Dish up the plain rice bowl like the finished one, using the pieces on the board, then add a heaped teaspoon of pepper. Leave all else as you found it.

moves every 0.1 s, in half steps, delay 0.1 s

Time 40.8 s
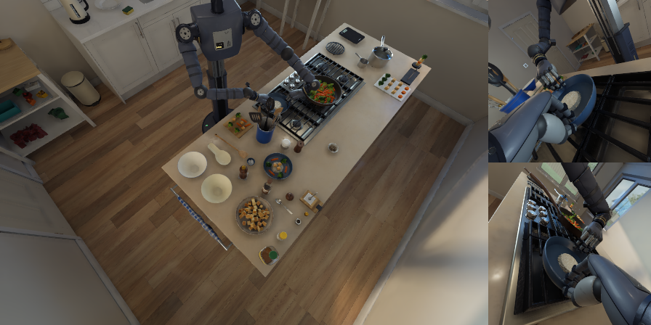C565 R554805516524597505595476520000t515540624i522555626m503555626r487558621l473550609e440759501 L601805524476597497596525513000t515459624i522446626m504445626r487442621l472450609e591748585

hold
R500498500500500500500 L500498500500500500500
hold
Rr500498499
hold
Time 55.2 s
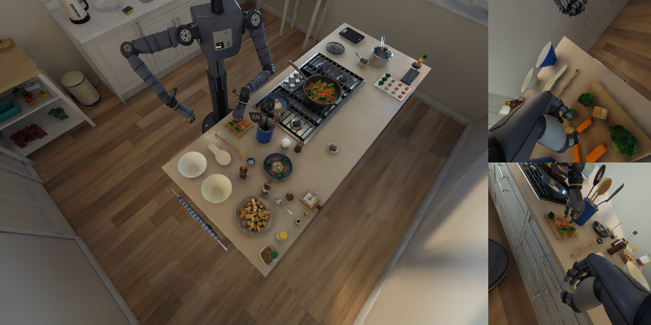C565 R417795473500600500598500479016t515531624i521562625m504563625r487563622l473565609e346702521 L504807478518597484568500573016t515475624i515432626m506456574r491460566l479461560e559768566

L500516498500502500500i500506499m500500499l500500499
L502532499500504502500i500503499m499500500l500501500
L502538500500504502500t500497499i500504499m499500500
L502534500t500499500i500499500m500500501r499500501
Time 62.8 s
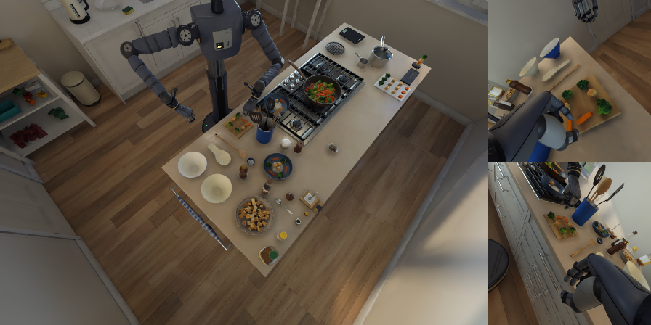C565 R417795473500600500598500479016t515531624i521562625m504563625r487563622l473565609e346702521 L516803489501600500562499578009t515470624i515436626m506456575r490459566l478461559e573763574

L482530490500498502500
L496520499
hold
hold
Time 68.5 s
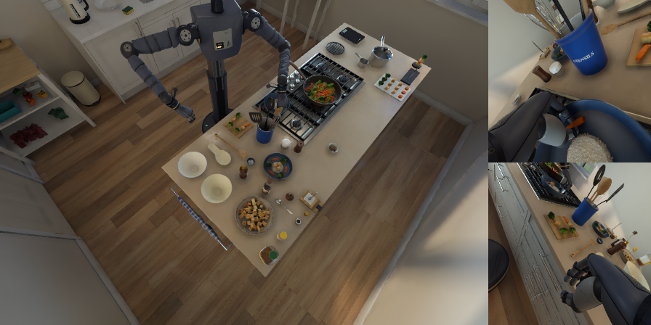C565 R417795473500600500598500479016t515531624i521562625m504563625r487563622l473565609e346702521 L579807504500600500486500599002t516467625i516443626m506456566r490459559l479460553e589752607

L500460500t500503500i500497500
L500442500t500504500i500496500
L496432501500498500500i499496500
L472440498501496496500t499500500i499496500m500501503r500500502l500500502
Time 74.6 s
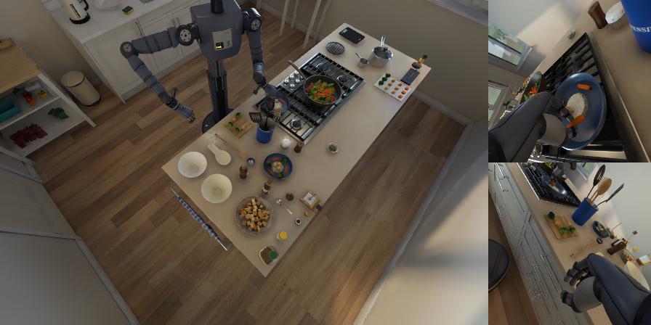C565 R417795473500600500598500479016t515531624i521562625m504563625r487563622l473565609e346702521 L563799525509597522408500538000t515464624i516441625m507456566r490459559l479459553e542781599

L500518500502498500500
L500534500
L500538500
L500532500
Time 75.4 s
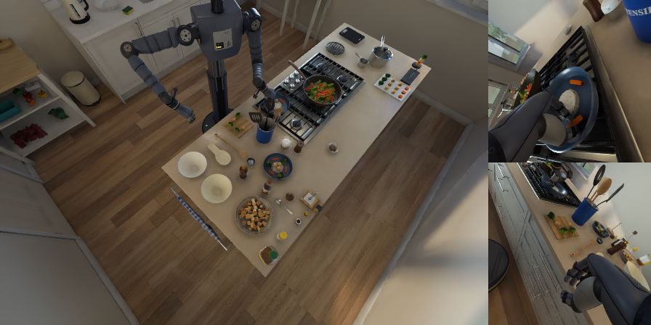C565 R417795473500600500598500479016t515531624i521562625m504563625r487563622l473565609e346702521 L563808525509597523407500537000t515464624i516441625m507456566r490459559l479459553e540782601

hold
L501496502t500495499i500504499r500499500
L502492500t500498500i500501500
L500478500t500501500i500499500r500501500
L500462500t500502500i500498500r500501500
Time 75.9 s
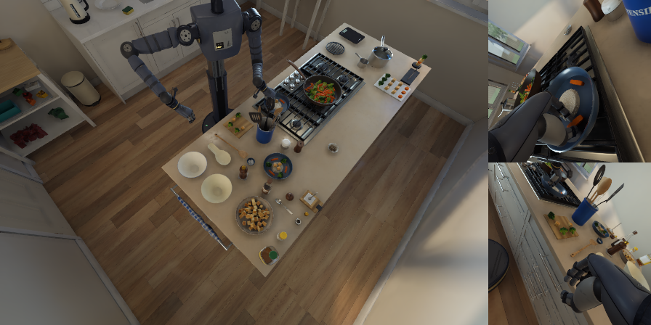C565 R417795473500600500598500479016t515531624i521562625m504563625r487563622l473565609e346702521 L563807525509597523407500537001t515464625i516440626m507456566r490459559l479459553e540782601

L500444500t500504500i500497500
L497432495500502500500i499497500
L479440477498508501500t500504500m500500502r500500502l500500502
L458456453495514503500r500499503l500501502e470502446
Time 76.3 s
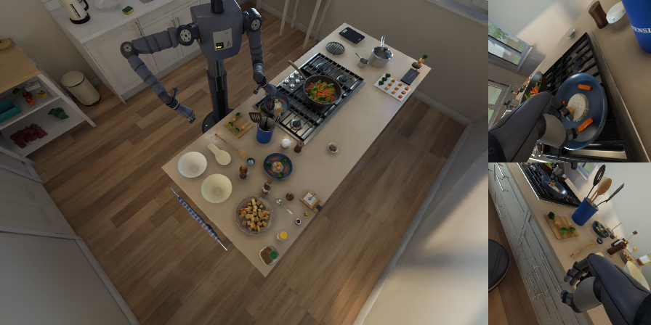C565 R417795473500600500598500479016t515531624i521562625m504563625r487563622l473565609e346702521 L561793523509597521408500540007t515469625i515437625m507456567r490460560l479459554e541782594

L433480427493520504500i500499500r500500504
L417500409490524506500m499500502r500499503l500500502
L410512403490528506500r500500502l500500502
L410518403490528508500m500500502r500500502
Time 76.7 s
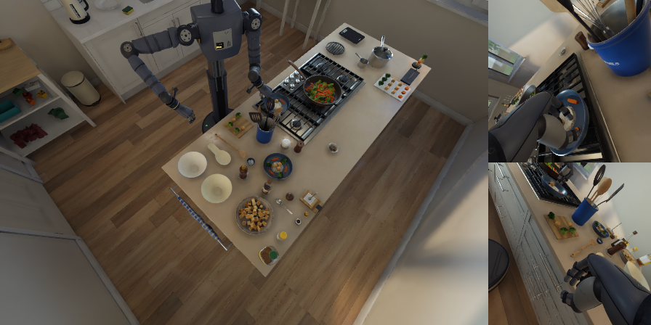C565 R417795473500600500598500479016t515531624i521562625m504563625r487563622l473565609e346702521 L547791507509598515415500553009t515470625i515436625m506456569r490459563l478460556e532781581

L411524405489528510500m500500502l500500502e491488451
L413528406489528510500m500500502e508484448
L417534407490526508500m500500502r500501501e515480446
L418538409489526510500m500500502l500501501e519476443
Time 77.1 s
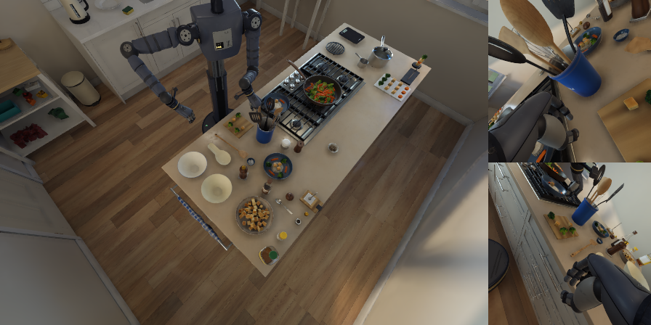C565 R417795473500600500598500479016t515531624i521562625m504563625r487563622l473565609e346702521 L525797483505600506430499571009t515470625i515436625m506457571r490459565l478460558e531778569

L430536422491524510500m500500502l501501501e524474448
L444534440492520508500m500500502e518478457
L465534463495512505500m500500502e507488477
L484534482e507494489
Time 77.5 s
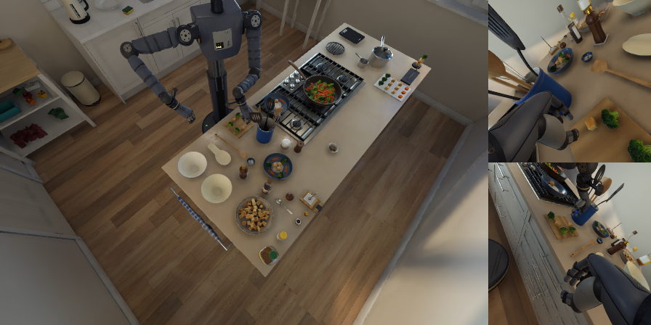C565 R417795473500600500598500479016t515531624i521562625m504563625r487563622l473565609e346702521 L513804470501600501440500580009t515470625i515436625m506457573r490460566l479461559e534773560

L495522495e507498496
hold
hold
hold
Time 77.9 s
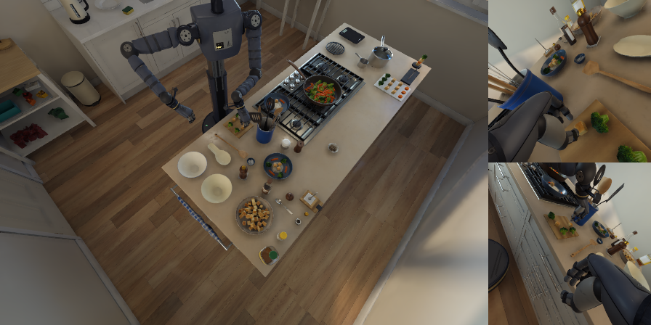C565 R417795473500600500598500479016t515531624i521562625m504563625r487563622l473565609e346703521 L512807468500600500441500581009t515470625i515436625m506457574r490460566l479461559e535773559

L501516502500496502500t500504500i499497500
L501530502500494502500t500506500i499494500
L500534502i500495500
L498532500500498500500
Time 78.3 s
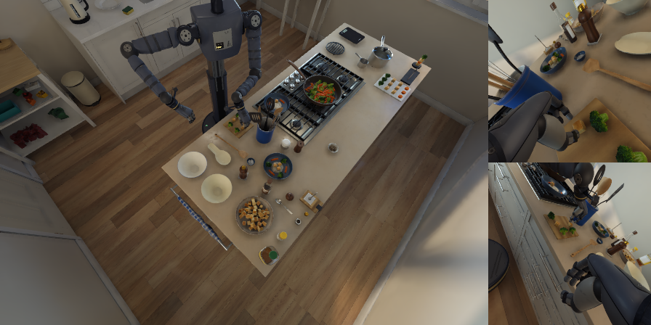C565 R417795473500600500598500479016t515531624i521562625m504563625r487563622l473565609e346702521 L512812469500600500439499579016t515475625i515431625m506457574r490460566l479461559e534774560

L500524500500498500500
L500516502
hold
L500502500
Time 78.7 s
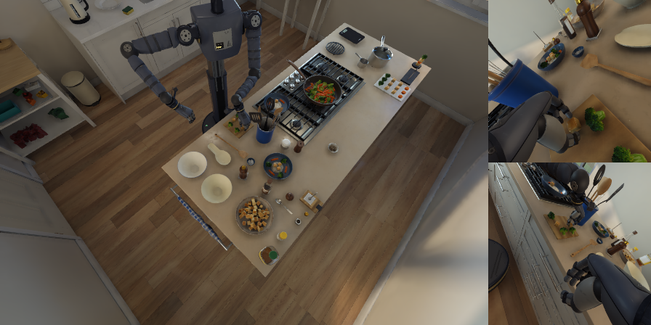C565 R417795473500600500598500479016t515531624i521562625m504563625r487563622l473565609e346703521 L512816469500600500438499579017t515476625i515431625m506457574r490460566l479461559e533774561

hold
hold
Lt501494500i500504500
Li500505500
Lt500494500i500505500
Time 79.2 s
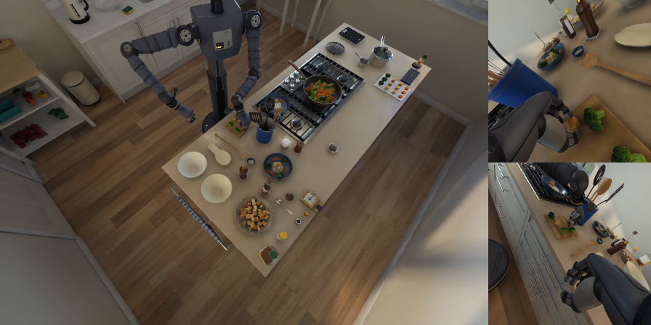C565 R417795473500600500598500479016t515531624i521562625m504563625r487563622l473565609e346703521 L512816469500600500438499579012t515472625i515433626m506457574r490460566l479461559e533774561

Lt500495500i500506500
Lt499495500i500506500
Lt500497499i500503499
L500498500t500497498i500504498m500500498r500499498l500500499
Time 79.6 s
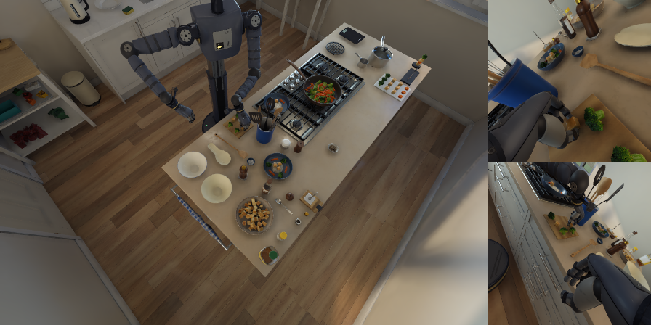C565 R417795473500600500598500479016t515531624i521562625m504563625r487563622l473565609e346703521 L512816469500600500438500579008t515469625i515437626m506457574r490460566l479461559e533774561

L502488500m500500497l500500498
L500474500m500500497r500500497
L500458500i500502499m500500497r500500497l500500498
L503444505
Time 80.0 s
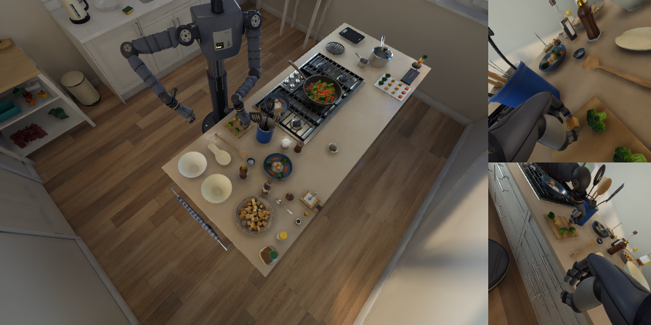C565 R417795473500600500598500479016t515531624i521562625m504563625r487563622l473565609e346703521 L512811468500600500438500579007t515469624i515437625m507456571r490460563l479461557e533774560

L515438522e521498505
L531442544e536504523
L547454571e548514548
L563468591e557518571
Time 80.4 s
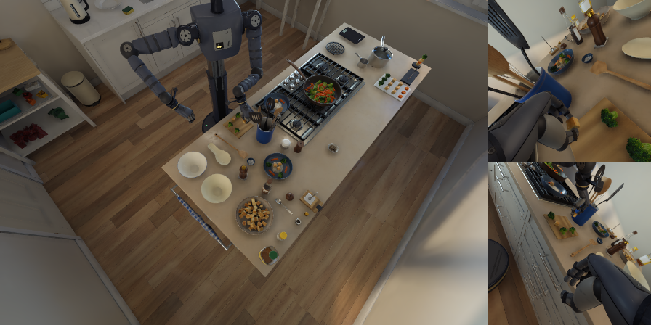C565 R417795473500600500598500479016t515531624i521562625m504563625r487563622l473565609e346702521 L520798480500600500438500579007t515469624i515437625m507456570r490460562l479461556e540775565

L572474597e563514580
L577476594e565506583
L583482585e566498585
L591486577e570488586
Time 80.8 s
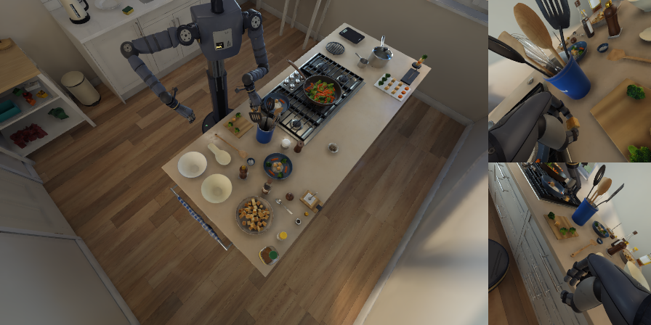C565 R417795473500600500598500479016t515531624i521562625m504563625r487563622l473565609e346702521 L535793498499600500438500579007t515469624i515437625m507456570r490460562l479461556e554776584

L599490568
L606496557
L608500548
L604500541
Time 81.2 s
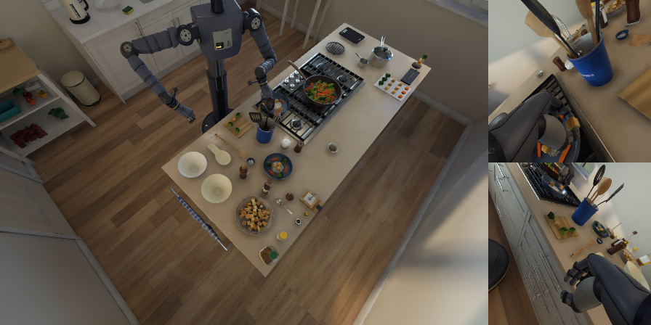C565 R417795473500600500598500479016t515531624i521562625m504563625r487563622l473565609e346702521 L560792512499600500438500579007t515469624i515437625m507456570r490460562l479461556e569770602

L589502533e551458561
L572506527
L545516517
L521524507
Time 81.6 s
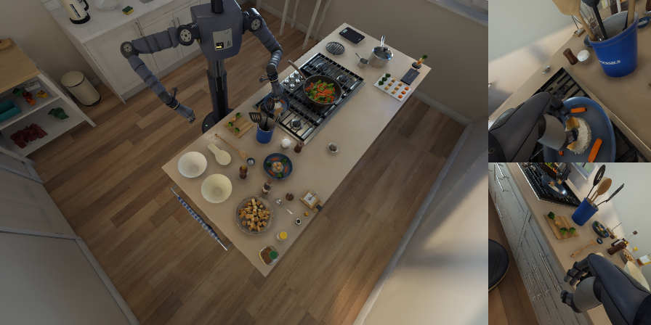C565 R417795473500600500598500479016t515531624i521562625m504563625r487563622l473565609e346702521 L573794517499600500438499579007t515469624i515437625m507456570r490460562l479461556e577763613

L505518503
hold
hold
hold
L499516498500502500500
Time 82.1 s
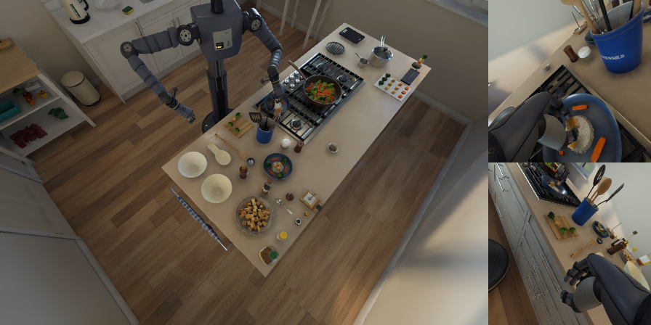C565 R417795473500600500598500479016t515531624i521562625m504563625r487563622l473565609e346702521 L574796517500600500438499579007t515469624i515437625m507456570r490460562l479461556e577763614

L499532498
L498536500
L498530500498500500500
L500520500
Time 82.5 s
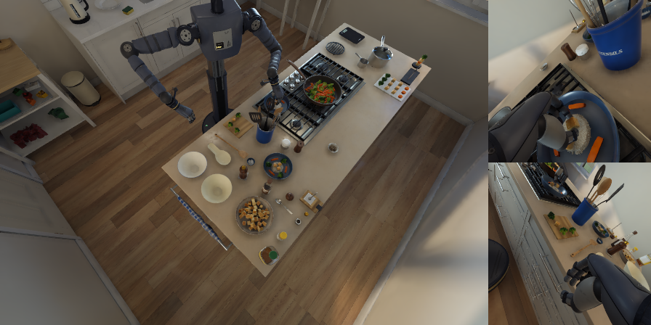C565 R417795473500600500598500479016t515531624i521562625m504563625r487563622l473565609e346702521 L573802517500600500439499579007t515469624i515437625m507456570r490460562l479461556e575764615

L502512500
L500506500t501497500i500502500m500500499
hold
hold
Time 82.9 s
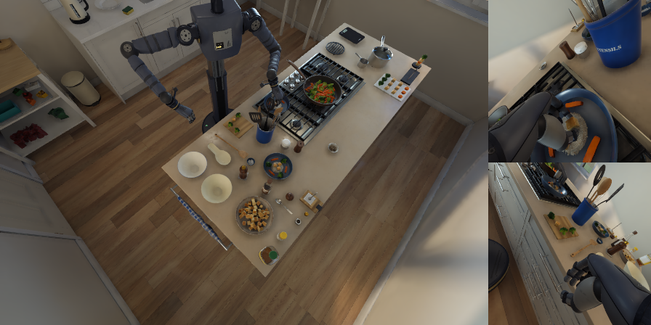C565 R417795473500600500598500479016t515531624i521562625m504563625r487563622l473565609e346702521 L573805517500600500439500579007t515469624i515437625m507456569r490460562l479461556e574765616

hold
L500496500t500498500
L500490500t500499500i500501500
L502476500t500501500i500499500
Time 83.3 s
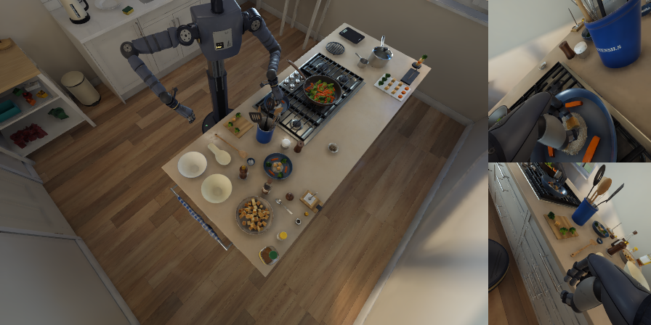C565 R417795473500600500598500479016t515531624i521562625m504563625r487563622l473565609e346702521 L573804517500600500439500579007t515469624i515437625m507456569r490460562l479461556e574764616

L500462500t500502500i500498500
L500444500t500504500i500496500
L496434499500502500500t500505500i500495500
L474442490500508500500t500505500m500500502r500500502l500500502
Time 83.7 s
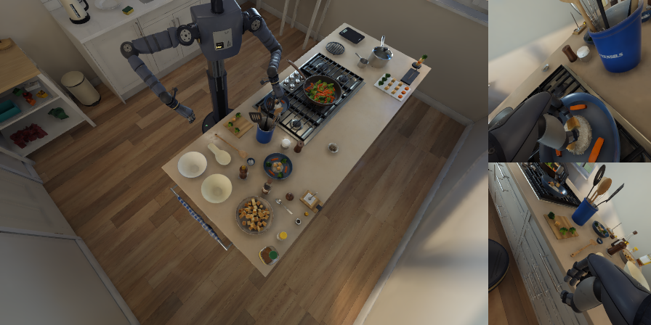C565 R417795473500600500598500479016t515531624i521562625m504563625r487563622l473565609e346702521 L573794517500600499439500579012t515472624i515434625m507456569r490460562l479461556e577763613

L445460479500514500500
L415486468502520500500m500501503
L392506461502526500500m500500502r500500502l500500502
L381516456500530500500m499500502e463530438
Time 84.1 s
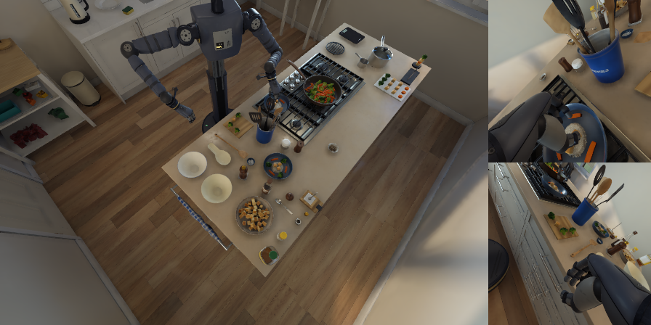C565 R417795473500600500598500479016t515531624i521562625m504563625r487563622l473565609e346702521 L559788511500600500449500586017t515476624i515431625m507457572r491460564l479461558e573767602

L381520456500530500500m499499502r500500502
L382522458500530500500
L384524459498530500500
L385528457498530501500
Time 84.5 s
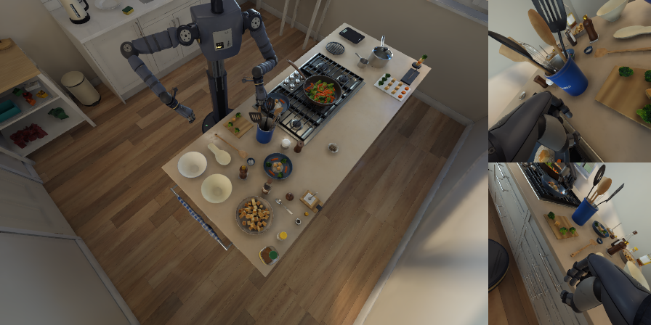C565 R417795473500600500598500479016t515531624i521562625m504563625r487563622l473565609e346702521 L533792502501600500470500595017t515476624i515430625m506456574r491460566l478461560e563773589

L384530459500528502500
L388530460500528500500e451510445
L394530461500528500500
L411528467500524502500
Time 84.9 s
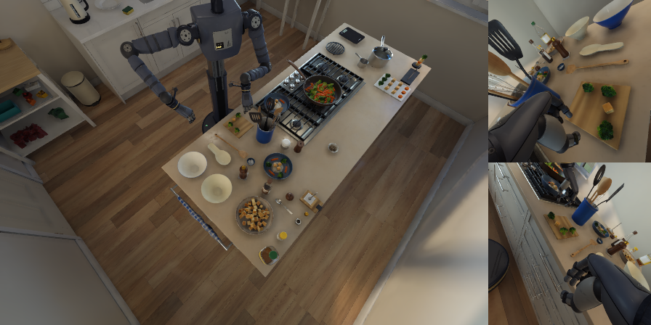C565 R417795473500600500598500479016t515531624i521562625m504563625r487563622l473565609e346702521 L505800491501600500494500600017t515476624i515430625m506456574r491460566l478461560e551776577

L430526475500520502500
L456528486
L481528494
L496520499
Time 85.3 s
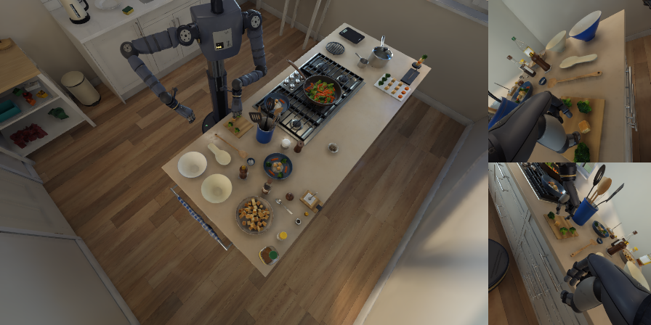C565 R417795473500600500598500479016t515531624i521562625m504563625r487563622l473565609e346702521 L494806487500600500503500600017t515476624i515430625m506456574r491460566l478461560e545777573

hold
hold
L500500500
L500502500
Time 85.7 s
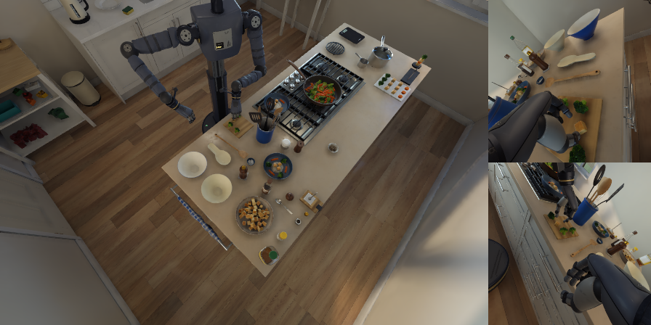C565 R417795473500600500598500479016t515531624i521562625m504563625r487563622l473565609e346702521 L495807487500600500503500600017t515476624i515430625m506456574r491460566l478461560e545777573

L500516500
L502530500
L502534500
L502530499
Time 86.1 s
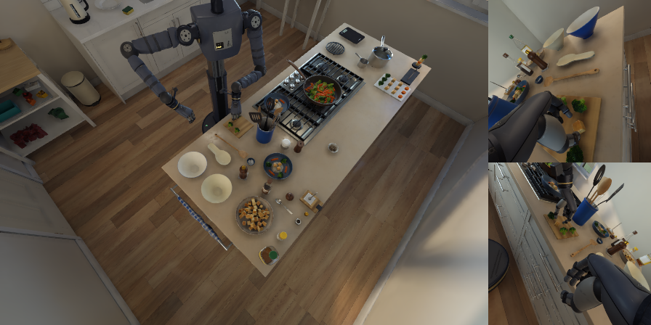C565 R417795473500600500598500479016t515531624i521562625m504563625r487563622l473565609e346702521 L495812487500600500503500600017t515476624i515430625m506456574r491460566l478461560e545777575

L500524500
L500516500
L500508500
hold
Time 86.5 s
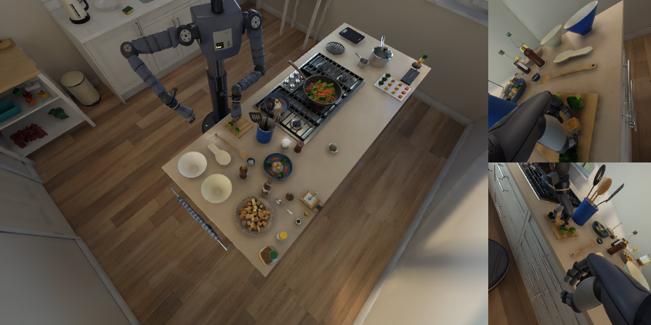C565 R417795473500600500598500479016t515531624i521562625m504563625r487563622l473565609e346702521 L495816487500600500503500600017t515476624i515430625m506456574r491460566l478461560e544778576

hold
Lt500495500i500504500
Li500505500
Lt500495500i500505500
Lt500495500i500505500
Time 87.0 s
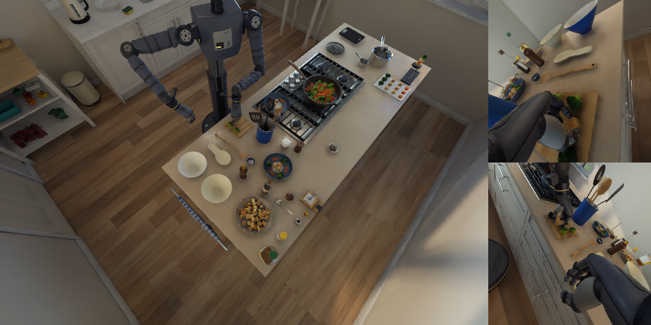C565 R417795473500600500598500479016t515531624i521562625m504563625r487563622l473565609e346702521 L495816487500600500503500600011t515471624i516434626m506456574r491460566l478461560e544778576

Li500505500
Lt499500500i500502500
Lt500497499i500504499m500500499r500500499l501500499
Lm500500498r499500498l501500498
Lt501494499i501505499m500500497r500500497l500500497
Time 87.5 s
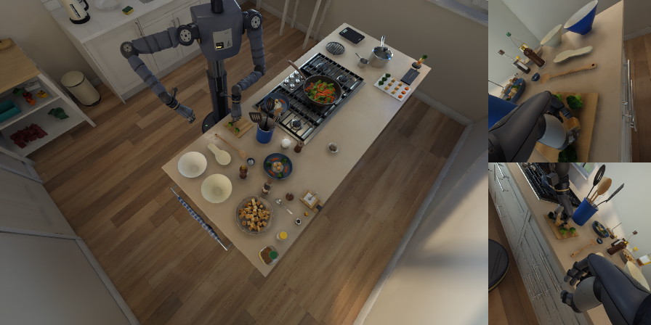C565 R417795473500600500598500479016t515531624i521562625m504563625r487563622l473565609e346702521 L495816487500600500503500600008t515470625i515437626m506456573r491460565l479461559e544778576

L500490500m500500497
L500474500i500505499r500499498
L500456500t500496499e509494488
L505442503
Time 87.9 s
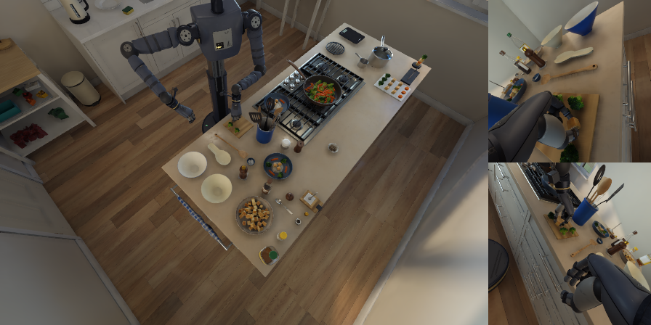C565 R417795473500600500598500479016t515531624i521562625m504563625r487563622l473565609e346702521 L495812487500600500503500600007t515469625i515438626m506456570r490459562l478461557e545777574

L530438511500504500500
L561442520500508500500
L593454532500510500500
L616466539500512500500
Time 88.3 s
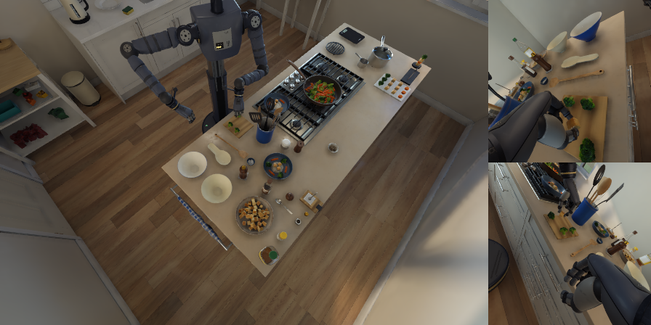C565 R417795473500600500598500479016t515531624i521562625m504563625r487563622l473565609e346702521 L504799490500600500507500600007t515469625i515438626m506456570r490459562l478461557e556774577

L625474544500516500500
L625478544500516500500e609442570
L623482543502514500500
L623486543502514500500
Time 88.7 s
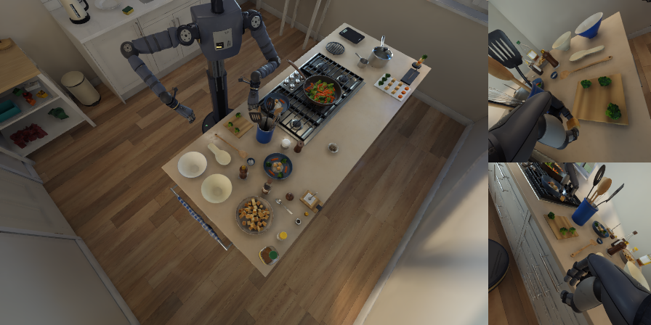C565 R417795473500600500598500479016t515531624i521562625m504563625r487563622l473565609e346702521 L531794500500600499518501598007t515469625i515438626m506456570r490459562l478461557e579762593

L625490544500516500500
L627494544500516500500
L625498544502514500500
L620500540500514502500
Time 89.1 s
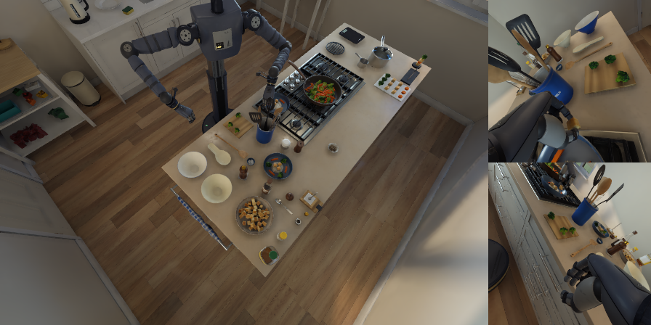C565 R417795473500600500598500479016t515531624i521562625m504563625r487563622l473565609e346702521 L558792510500600500529500596007t515469625i515438626m506456570r490459562l478461557e594743609

L605502535500514502500
L586504528500512500500
L553516519
L526524510
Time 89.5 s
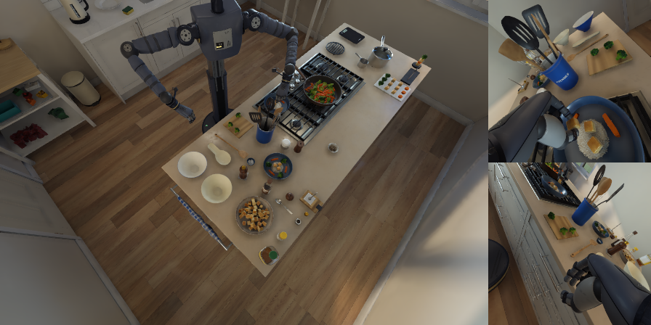C565 R417795473500600500598500479016t515531624i521562625m504563625r487563622l473565609e346702521 L580793517500600499538501593007t515469625i515438626m506456570r490459562l478461556e599732616

L509520504
hold
hold
hold
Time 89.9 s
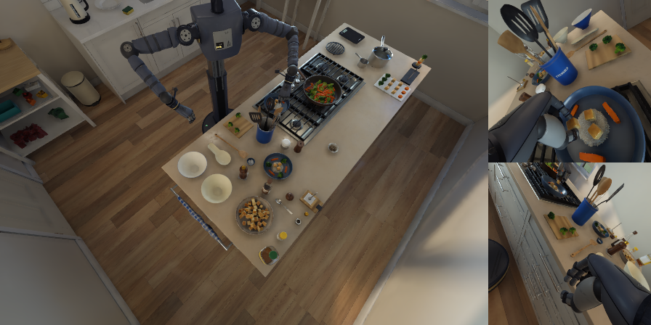C565 R417795473500600500598500479016t515531624i521562625m504563625r487563622l473565609e346702521 L582796517500600499538501593006t515469625i515438626m506456570r490459562l478461557e599732617

L498516501
L497532503502500499500
L499536504
L500530502
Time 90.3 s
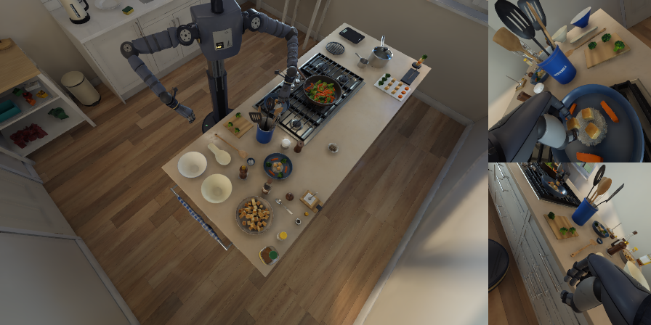C565 R417795473500600500598500479016t515531624i521562625m504563625r487563622l473565609e346702521 L582801518500600500538499593006t515469625i515438626m506456570r490459562l478461557e598735616

L500522500
L500512500
hold
hold
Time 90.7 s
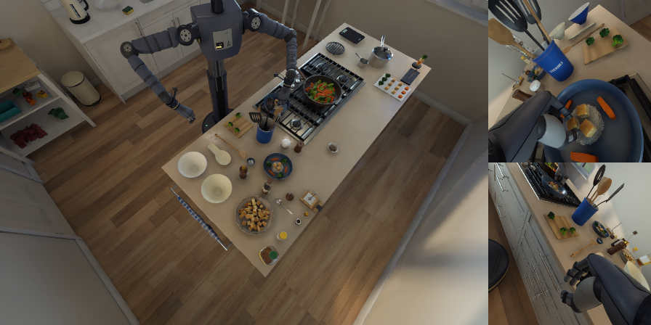C565 R417795473500600500598500479016t515531624i521562625m504563625r487563622l473565609e346702521 L582804518500600500538499593006t515469625i515438626m506456570r490459562l478461556e597737616

hold
L500498500t500498499i500502499
L500492500t501500500i500501500
L500476500t500502500i500498500
L500460500t500503500i500497500
